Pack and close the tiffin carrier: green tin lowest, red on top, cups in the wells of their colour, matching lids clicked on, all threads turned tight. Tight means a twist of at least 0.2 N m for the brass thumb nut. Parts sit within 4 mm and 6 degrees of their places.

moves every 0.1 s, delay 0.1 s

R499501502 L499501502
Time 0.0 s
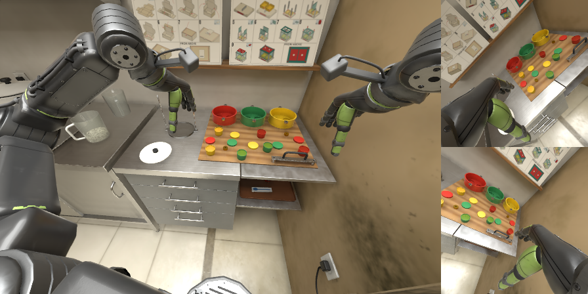C542 R570558326500600500529500596096t515488623i521606624m504606625r487607622l472604602e612507246 L474557345499600500472500404096t515512623i521394624m504394625r487393622l472396602e400547313 E517542

E490502
E469507
E445512
R499500501 L499501501 E435514
R499500501 E447511
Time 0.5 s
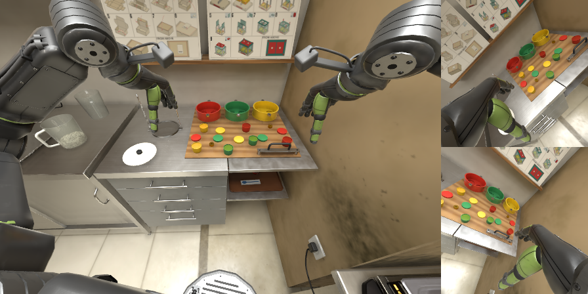C544 R559557333500600500519500598096t515488623i521606624m504606625r487607622l472604602e610507258 L462557342499600500483500402096t515512623i521394624m504394625r487393622l472396602e392547302 E511544

hold
hold
hold
hold
hold
hold
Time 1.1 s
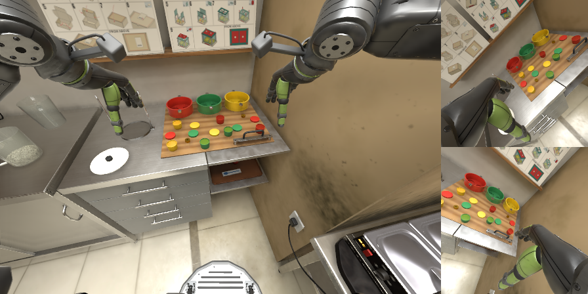C546 R539557342500600500500500600096t515488623i521606624m504606625r487607622l472604602e603506277 L442556333499600500501500400096t515512623i521394624m504394625r487393622l472396602e380546281 E500546

hold
hold
B502502501
hold
hold
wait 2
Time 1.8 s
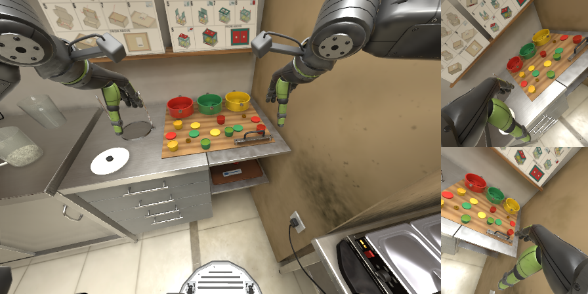C546 R539557342500600500500500600096t515488623i521606624m504606625r487607622l472604602e603506277 L442556333499600500501500400096t515512623i521394624m504394625r487393622l472396602e380546281 E500546

hold
hold
hold
hold
hold
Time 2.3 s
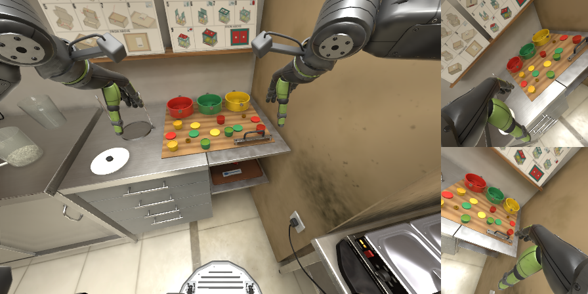C546 R539557342500600500500500600096t515488623i521606624m504606625r487607622l472604602e603506277 L442556333499600500501500400096t515512623i521394624m504394625r487393622l472396602e380546281 E500546

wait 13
B500502500
B498511500
B495525500
B493537500
B493544500
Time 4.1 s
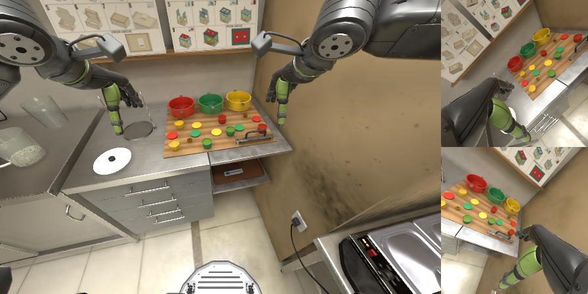C546 R539557342499600500500500600096t515488623i521606624m504606625r487607622l472604602e600506277 L441556333498600500501500400096t515512623i521394624m504394625r487393622l472396602e378546280 E500546

B493544500
B494537500
B496523500
B499508500
B507503504
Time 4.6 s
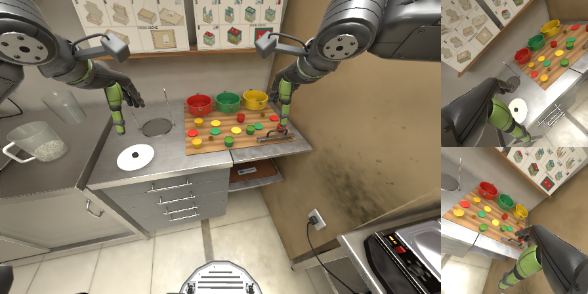C546 R542556342501600500500500600096t515488623i521606624m504606625r487607622l472604602e610506275 L444557332500600500501500400096t515512623i521394624m504394625r487393622l472396602e387545281 E500546

B518507511
B528514518
B537519524
B545524528
B549526531
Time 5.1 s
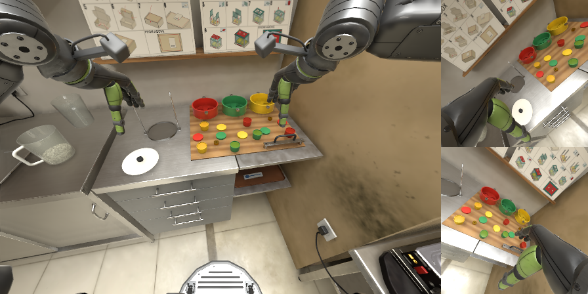C546 R540557342500600500500500600096t515488623i521606624m504606625r487607622l472604602e604506277 L442556333499600500501500400096t515512623i521394624m504394625r487393622l472396602e381545282 E500546

B550527531
B549526530
B546524529
B540520526
B532517521
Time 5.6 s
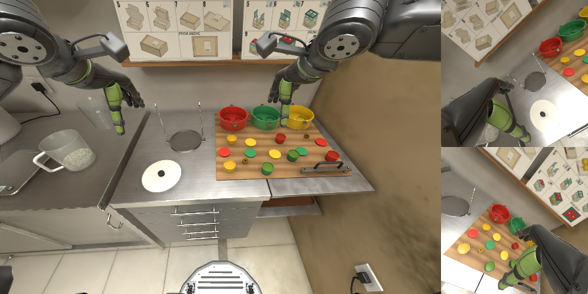C546 R541557341500600500500500600096t515488623i521606624m504606625r487607622l472604602e606506274 L443557332499600500501500400096t515512623i521394624m504394625r487393622l472396602e383545280 E500546

B523512515
B512506508
hold
hold
hold
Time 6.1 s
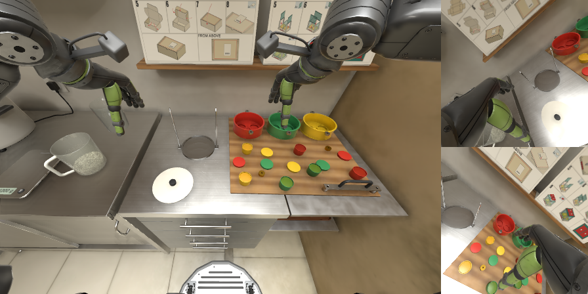C546 R542557340500600500500500600096t515488623i521606624m504606625r487607622l472604602e608506273 L444556331500600500501500400096t515512623i521394624m504394625r487393622l472396602e384545279 E500546

hold
hold
hold
hold
hold
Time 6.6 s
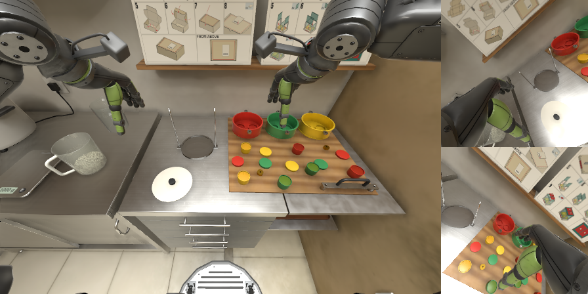C546 R541557342500600500500500600096t515488623i521606624m504606625r487607622l472604602e606506275 L443557332499600500501500400096t515512623i521394624m504394625r487393622l472396602e383545280 E500546

hold
hold
R501499500
R504498500500501500500
R509496500501502499500
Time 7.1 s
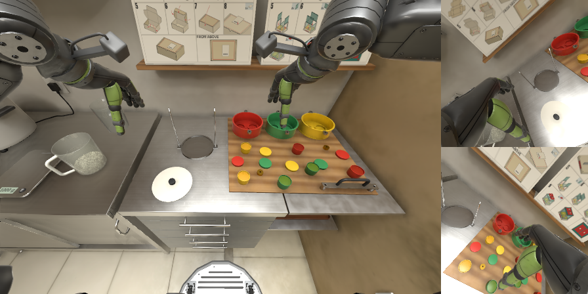C546 R541557341500600500500500600096t515488623i521606624m504606625r487607622l472604602e606506276 L443556332499600500501500400096t515512623i521394624m504394625r487393622l472396602e383545281 E500546

R516493500503503499500
R523490500504504499500e509498486
R530488500504506499500e511498482
R535487499504507499500e513500479
R540487498504508499500e515503476
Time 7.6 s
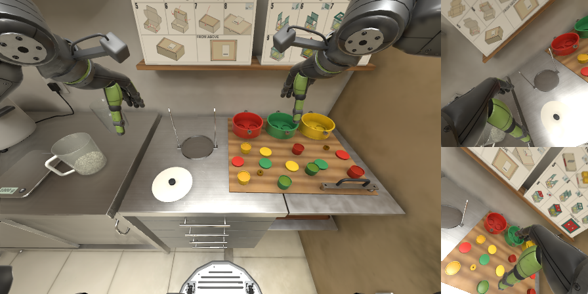C546 R549554342502600504506496600096t515488623i521606624m504606625r487607622l472604602e611506269 L443557332499600500501500400096t515512623i521394624m504394625r487393622l472396602e383545280 E500546

R544486497505509499500e516504474
R548486494505510499500e518507471
R549487490505510500500e519511470
R549490488505509501500e520516469
R548494486505509502500e519520470
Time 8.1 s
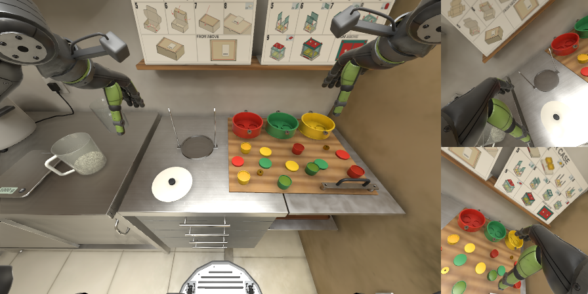C546 R576546340504599513524487596096t515488623i521606624m504606625r487607622l472604602e620510254 L443556332499600500501500400096t515512623i521394624m504394625r487393622l472396602e383545281 E500546

R546498485504509503500e518524472
R541502485503508504500e517528475
R535507486503506505500e516532479
R528511488503504505500e514535483
R521514490502502505500e512537488
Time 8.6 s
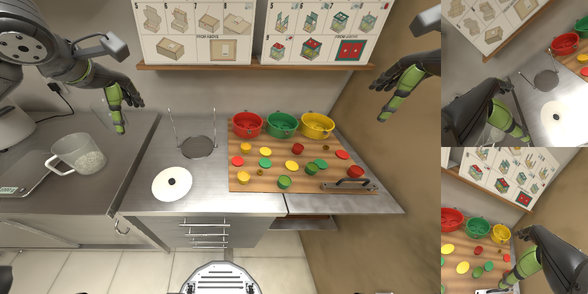C546 R599547334498598520539482590096t515488623i521606624m504606625r487607622l472604602e631525239 L443556332499600500501500400096t515512623i521394624m504394625r487393622l472396602e383545281 E500546

R514517492501501505500e510539494
R507517495501499504500e507538501
R500517499500498502500e505536507
R494516502500496501500e502532512
R488515504500495500500e500531516 Le500499499
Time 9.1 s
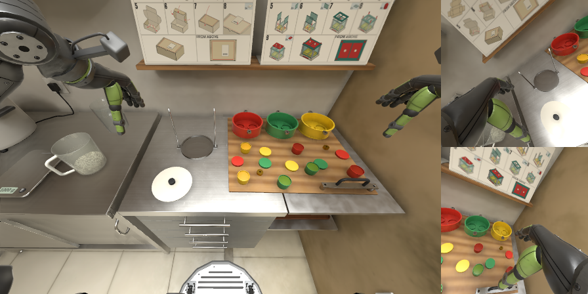C546 R605556331490597523540483590096t515488623i521606624m504606625r487607622l472604602e635546238 L443556332499600500501500400096t515512623i521394624m504394625r487393622l472396602e383545281 E500546

R482511506501493498500e498528522
R476506509502492498500e496524526
R474505509501492497500e494520529
R472500509502491496500e493516529
R471497508503491496500e492510527
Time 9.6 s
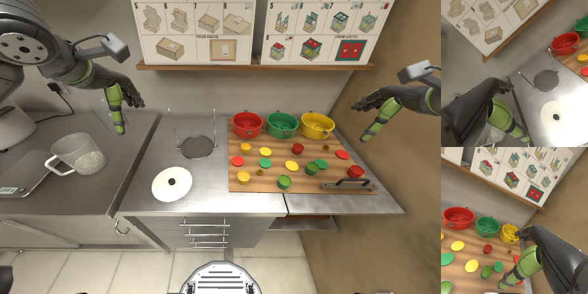C546 R595562336490597523528481594096t515488623i521606624m504606625r487607622l472604602e634561250 L443556332499600500501500400096t515512623i521394624m504394625r487393622l472396602e383545281 E500546

R471496508503491495500e491506527
R472494507503492495500e491503526
R474493505503493495500e491502524
R477493503502493495500e491501522
R480493503502494495500e493499518
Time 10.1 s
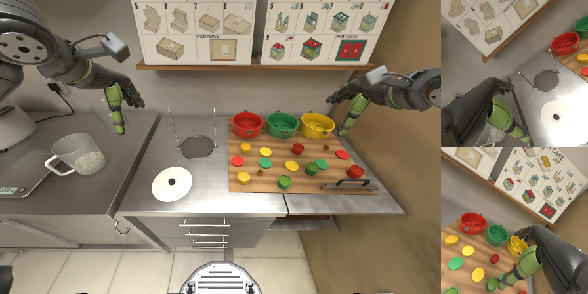C546 R580560340495596526510474596096t515488623i521606624m504606625r487607622l472604602e629564264 L443556332499600500501500400096t515512623i521394624m504394625r487393622l472396602e383545281 E500546

R484493502502496496500e493498516
R487494501502497497500e495499512
R491495500502497498500e497498506
R495497499
hold
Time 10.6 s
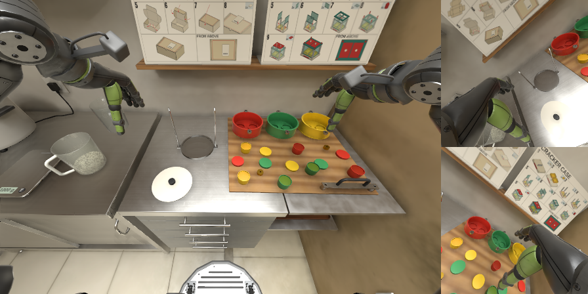C546 R572558342500596529500471596096t515488623i521606624m504606625r487607622l472604602e626563272 L443556332499600500501500400096t515512623i521394624m504394625r487393622l472396602e383545281 E500546

hold
hold
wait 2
R500498498
hold
hold
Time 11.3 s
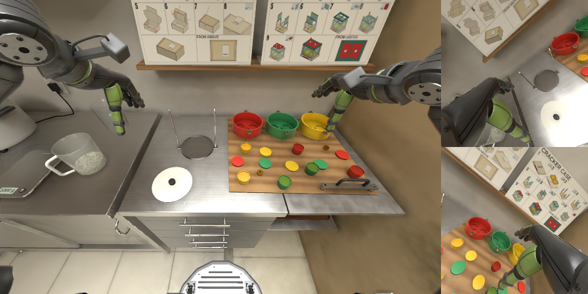C546 R572557342499596529500471596096t515488623i521606624m504606625r487607622l472604602e626563272 L443557332499600500501500400096t515512623i521394624m504394625r487393622l472396602e383545281 E500546

hold
Rm500499500
Ri498500500m500485500r500492501l500499501
Ri496500500m500453485r500462496l502480507
Ri495500500m501446465r502438471l505448498
Rm502461454r502449450l507439471
Ri498500500m502484466r503476452l505461452
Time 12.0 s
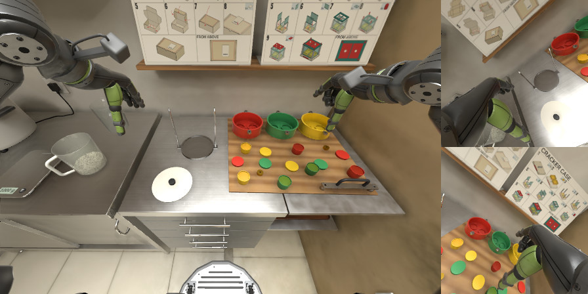C546 R572557342499596529500471596076t515488623i517605624m505552599r488551604l475563606e626563272 L443557332499600500501500400096t515512623i521394624m504394625r487393622l472396602e383545281 E500546

Rl502488465
Rr500500492l500501484
Rl500501496
R503503503t500511501i500489501l500501497
R509511511501502499500i500489502
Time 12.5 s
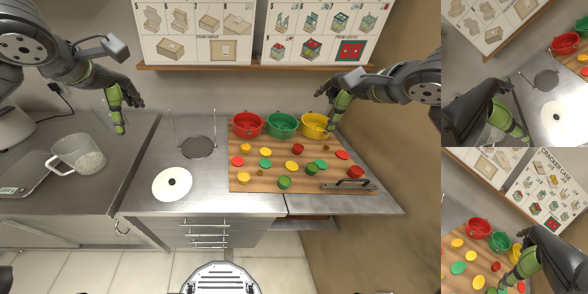C546 R572558342499596529500471596071t515488623i515605624m506543575r490540567l478539561e626563272 L443557332499600500501500400096t515512623i521394624m504394625r487393622l472396602e383545281 E500546

R515518518501504499500t500514501i500486501
R520524524501506500500t500512500i500488500
R523527527501507500500t500513500i500489500
R523529529502508500500t500512500i500489500
R523529530502509500500t500511500i500488500
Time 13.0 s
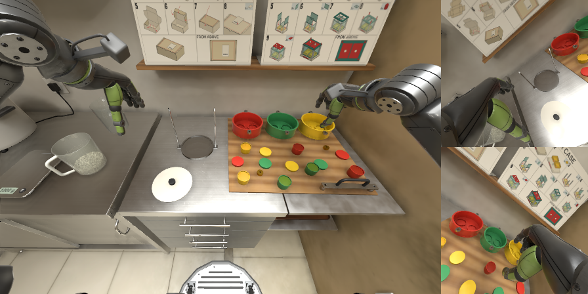C546 R582570354503595530509470595038t515510624i515583626m506543575r490540567l478539560e627568269 L443557332499600500501500400096t515512623i521394624m504394625r487393622l472396602e383545281 E500546

R523529529502509499500t500510500i500488500
R524529529502510499500t500509500i500494500
R523530530502510499500t499500500r500500499
R523529530502510499500t501509498i501487497m500500498r500500498l501500499
R523529530502510500500t500503500i499497500m500500499r500500499l501500500
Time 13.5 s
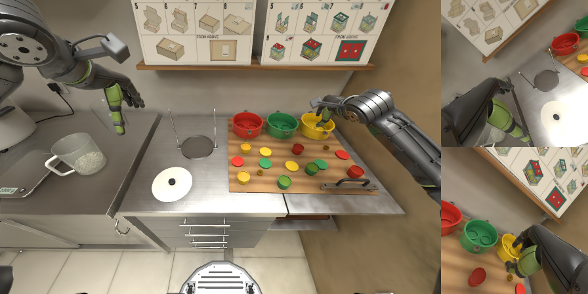C546 R595587372510594531525467591021t515521625i515571626m506543575r490540566l478539560e623575271 L443557332499600500501500400096t515512623i521394624m504394625r487393622l472396602e383545281 E500546

R524529530502510500500t501513497i501488497m500500499r500500499l501500499
R524529530502509499500t499499501i499504501m500500501r500500501l500500501
R523529530502508499500e484510517
R522528530502508499500e482508519
R521525527502507499500t500498500i500503500e481508519
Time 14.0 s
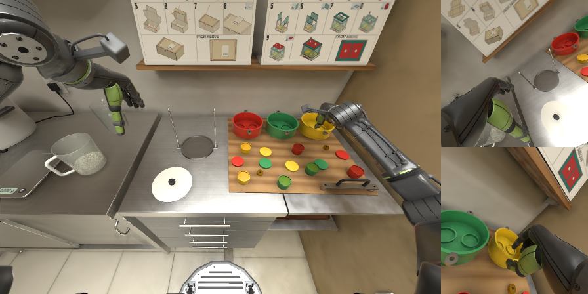C546 R609604388516594531540465585014t515526624i515567625m507543574r490540566l479539560e616581279 L443556332499600500501500400096t515512623i521394624m504394625r487393622l472396602e383545281 E500546

R518522523502506499500e482505518
R512515516
R505505507
R501498501501501500500
hold
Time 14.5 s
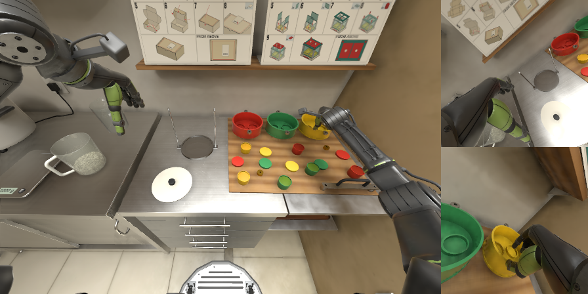C546 R616613397519593531545463581016t515525624i515568625m507543574r490540566l479539560e609584285 L443556332499600500501500400096t515512623i521394624m504394625r487393622l472396602e383545280 E500546

R499498499
R499501497t500503500i500498500l500500499
R500507494t501509498i501492498m500500498r500501498l500500498
R500512494501501500500t500504499i500497499m499500500r500500499l501500500
R500515496t500497501i499502501r500500501
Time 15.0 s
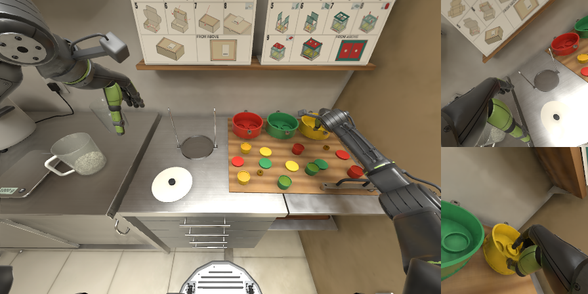C546 R616615396519593532546463581008t515531623i516564624m507543573r490540565l478539559e609584285 L443556332499600500501500400096t515512623i521394624m504394625r487393622l472396602e383545280 E500546

R499515498500500500500m500500501r500500501
R500512499
R500507499t500499500
hold
hold
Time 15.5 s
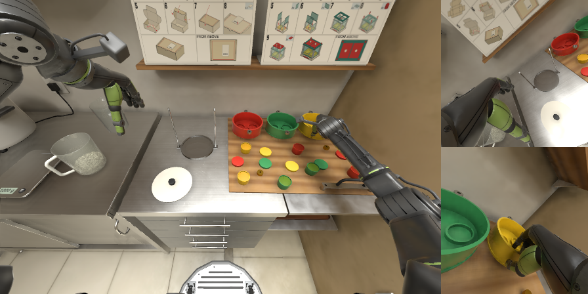C546 R616622396519593532546463581015t515526625i515568626m506543574r490540566l479539560e608587284 L443556332499600500501500400096t515512623i521394624m504394625r487393622l472396602e383545280 E500546

R499498499
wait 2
Rt500506500i500494500
hold
Rt500505500i501493500
Rt500505500i501493500
Rt500500499i501493500
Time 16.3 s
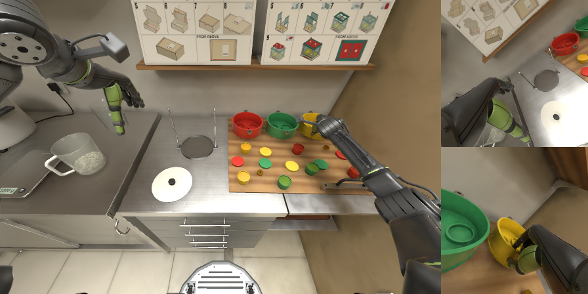C546 R616622396519593532546463581007t515531625i515562626m506543574r490540566l479539560e608588284 L443556332499600500501500400096t515512623i521394624m504394625r487393622l472396602e383545280 E500546

Rt500499500i501493500
Ri501493499
Rt500505499l500500499
Rt501511498i501492497m500500497r500500497l500500498
Rt501514496i501490495l500500497
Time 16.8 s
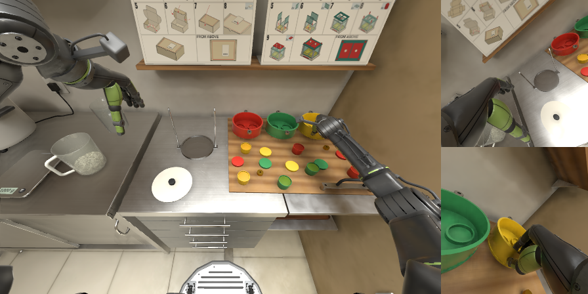C546 R616622396519593532546463580001t515532624i517552626m506543574r490540566l479539560e608588284 L443556332499600500501500400096t515512623i521394624m504394625r487393622l472396602e383545280 E500546

Ri502491496m500500497r500500497
Ri502490496m500500497r500500497l501501497
Rt501511497m500500497r500500497
Rt501510497m500500497r500500497l501501498
Rm500500497r500500497l500500498
R499498495
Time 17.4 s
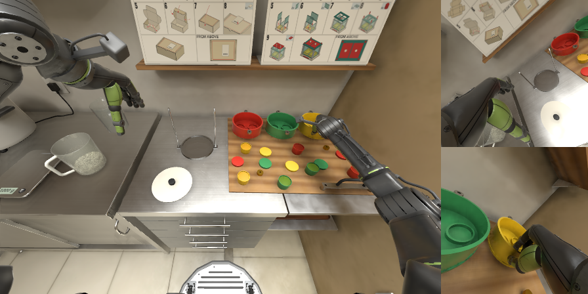C546 R616622396519593532546463581000t515535624i517551625m506544568r490540560l479540554e608588284 L443556332499600500501500400096t515512623i521394624m504394625r487393622l472396602e383545280 E500546

R499498491t501511497m500500497r500501497l500500498
R501498487
R501498485
R500498485m500501498r500501499l500501499
R499499486
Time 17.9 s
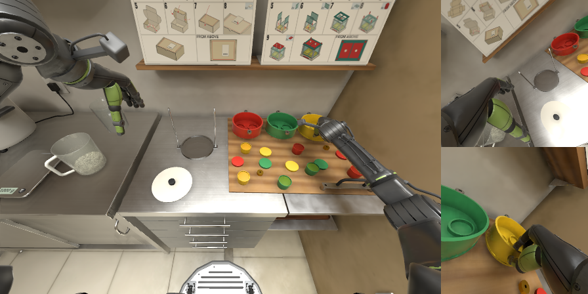C546 R616622390519593532546463580000t515535624i517551625m506544564r490541557l479540552e611588280 L443556332499600500501500400096t515512623i521394624m504394625r487393622l472396602e383545280 E500546

R499498491
Rr499502499
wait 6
Rt501505498i500495498
Rt500501500i500499500
Rt500498500i500502500
Rt500496500i500504500
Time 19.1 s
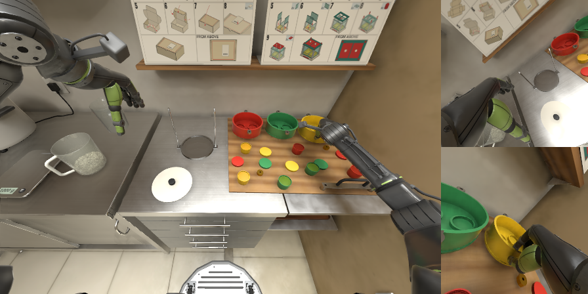C546 R616622388519593532546463581000t514534624i517552625m506545563r490543556l478541551e614588277 L443556332499600500501500400096t515512623i521394624m504394625r487393622l472396602e383545280 E500546

Rt501490500i499514500m500500502r500499502l500499502
Rt501489500i499516500m500497504r501496503l500499504
Rt501495500i499511500m500499507r500499505l500499503
Rm500500504r500499503l501499505
Rt500502500i499501500m500501506r500500502
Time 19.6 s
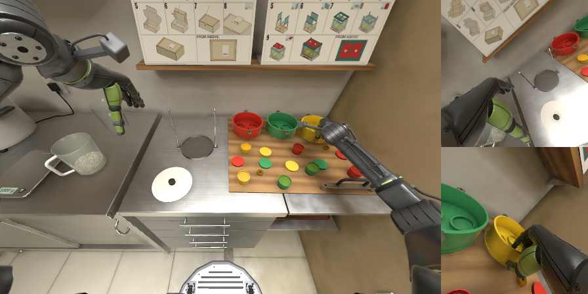C546 R616621388519593532546463580017t515523624i516567625m506542567r490540559l478540554e614588277 L443556332499600500501500400096t515512623i521394624m504394625r487393622l472396602e383545281 E500546

Rm500500502r500501504l501499504
Rm500500502r500501504l500500502
Rm500500502r500500502
R500491500r500499501
R500479500r500499501
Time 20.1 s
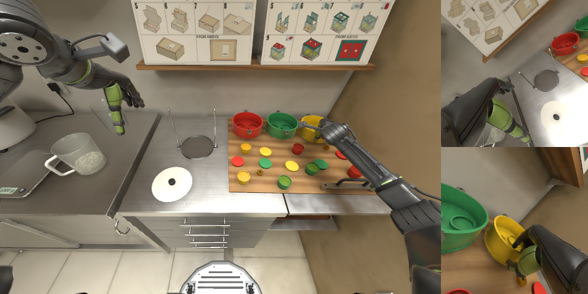C546 R616621388519593532546463580016t515525624i515568625m507543572r490541564l478539559e614588277 L443556332499600500501500400096t515512623i521394624m504394625r487393622l472396602e383545281 E500546

R495473492499498501500m500501501
R487477479497495502500r500500501
R481481470495492502500e518486483
R477482466493488503500
R472490466491486504500
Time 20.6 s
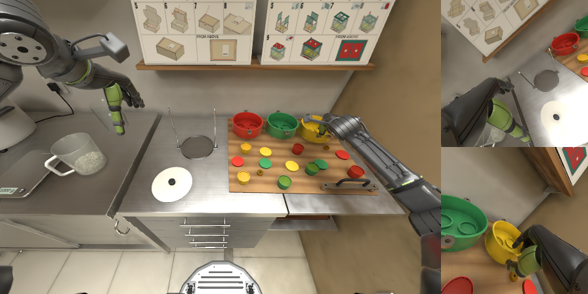C546 R611611380515594529541467585016t515525624i515568625m507544574r490540566l478539559e619583272 L443556332499600500501500400096t515512623i521394624m504394625r487393622l472396602e383545280 E500546

R467504469489485504500
R464514471489484503500
R464518472489484503500
R464520472489484502500
R465520473490485501500
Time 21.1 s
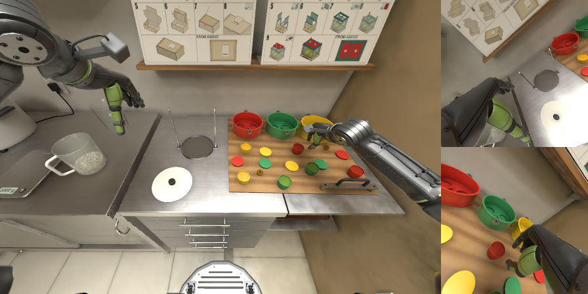C546 R593614363503599514517486598016t515525624i515568625m507544574r490540566l478539559e625579265 L443557332499600500501500400096t515512623i521394624m504394625r487393622l472396602e383545281 E500546

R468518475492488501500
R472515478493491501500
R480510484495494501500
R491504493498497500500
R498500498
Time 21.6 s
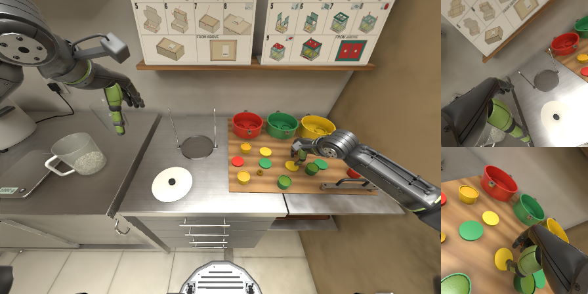C546 R578623351500600500496500600016t515525624i515568625m507544574r490540566l478539559e624581264 L443557332499600500501500400096t515512623i521394624m504394625r487393622l472396602e383545281 E500546

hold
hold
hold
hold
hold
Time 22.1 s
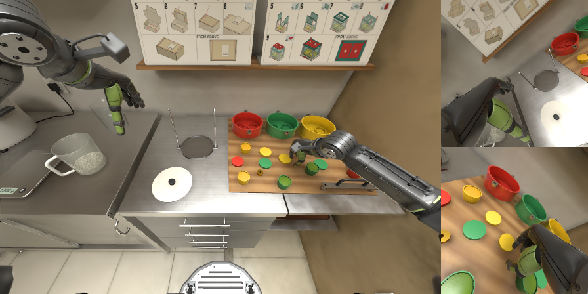C546 R577623351501600500496500600016t515525624i515568625m507544574r490540566l478539559e624582265 L443557332499600500501500400096t515512623i521394624m504394625r487393622l472396602e383545281 E500546

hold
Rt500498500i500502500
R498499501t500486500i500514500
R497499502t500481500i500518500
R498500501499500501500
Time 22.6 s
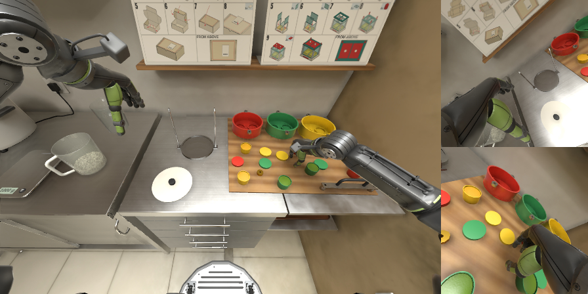C546 R577623351500600500496500600022t515521624i515573625m507544574r490540566l478539559e624582265 L443557332499600500501500400096t515512623i521394624m504394625r487393622l472396602e383545281 E500546

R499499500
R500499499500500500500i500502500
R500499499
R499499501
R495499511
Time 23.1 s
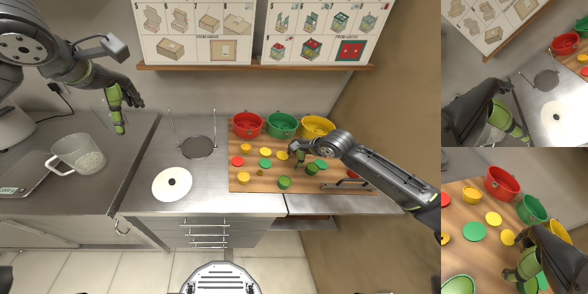C546 R576623352500600499496501600045t515506624i515587625m507544574r490540566l478539559e623582266 L443557332499600500501500400096t515512623i521394624m504394625r487393622l472396602e383545281 E500546

R490499522
R487498529501500499500
R487498528
R492498516
R497499504
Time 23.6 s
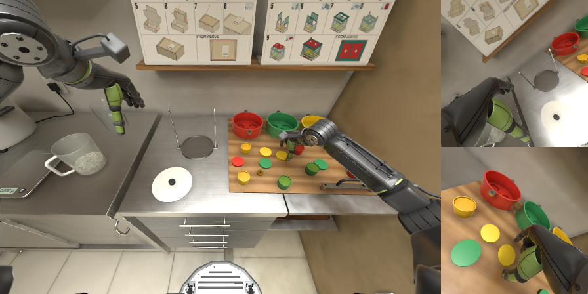C546 R571623364501600499495501600045t515506624i515587625m507544574r490540566l478539559e616586276 L443557332499600500501500400096t515512623i521394624m504394625r487393622l472396602e383545280 E500546

hold
hold
hold
hold
hold
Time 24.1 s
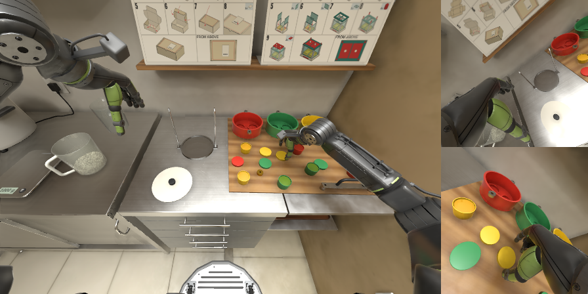C546 R571623365501600500496500600045t515506624i515587625m507544574r490540566l478539559e615586277 L443556332499600500501500400096t515512623i521394624m504394625r487393622l472396602e383545281 E500546

R500500500
hold
R501499499
hold
hold
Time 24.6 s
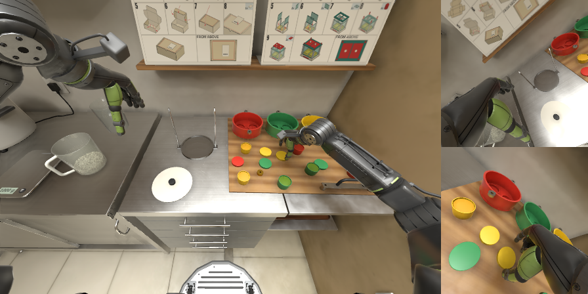C546 R571623365501600500495500600045t515506624i515587625m507544574r490540566l478539559e615586277 L443557332499600500501500400096t515512623i521394624m504394625r487393622l472396602e383545281 E500546

R500509498t500503500i500496500
R499519498499500501500t500508500i500492500m500500497r500500498l501500498e500504498
R499517498t500501500i500499500m499500500r500500501l501500500
R500508499i500503500m500500501r500500501
R500505499
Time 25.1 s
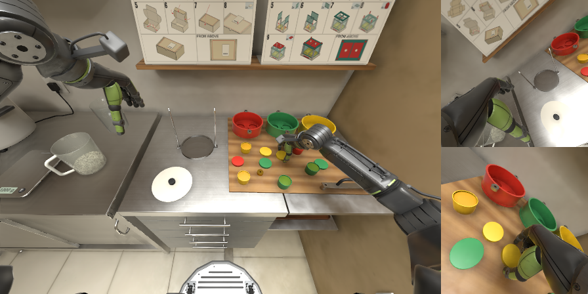C546 R571629364500600499496501600039t515510624i515583625m506544573r490540566l479539559e615587276 L443556332499600500501500400096t515512623i521394624m504394625r487393622l472396602e383545281 E500546

R500505499m500500501
hold
hold
hold
R500502498t500505500i500495500
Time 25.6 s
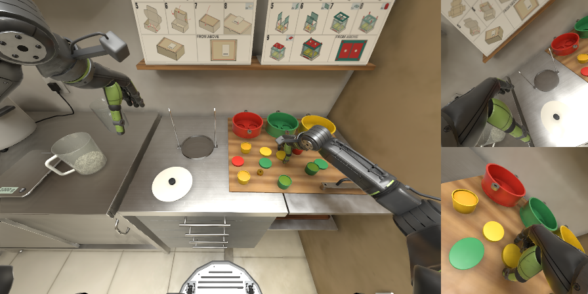C546 R571630365500600499496501600042t515508624i515585625m506544574r490540566l479539559e615588277 L443556332499600500501500400096t515512623i521394624m504394625r487393622l472396602e383545281 E500546

R500500498
hold
Rt500504500i500495500
Rt500504500i500495500
R500499498i500495500
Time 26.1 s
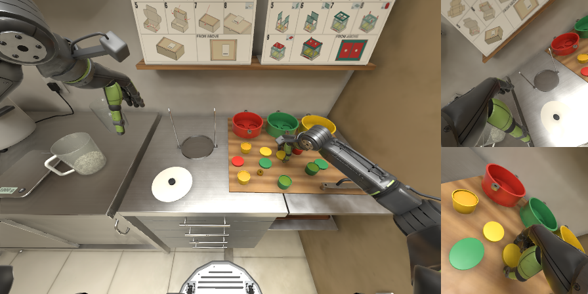C546 R571630365500600499495501600035t515512624i515581625m506544574r490540566l479539559e615588276 L443556332499600500501500400096t515512623i521394624m504394625r487393622l472396602e383545281 E500546

R500491499t500499500i500499500
R498482499500499500500t501503500i501496500m500500499r500500499
R490476501501497500500t501507500i501493500m500500497r500500497l500500497
R480476503500496500500
R469479505500494500500t500509499i500493499m500500497r500500497
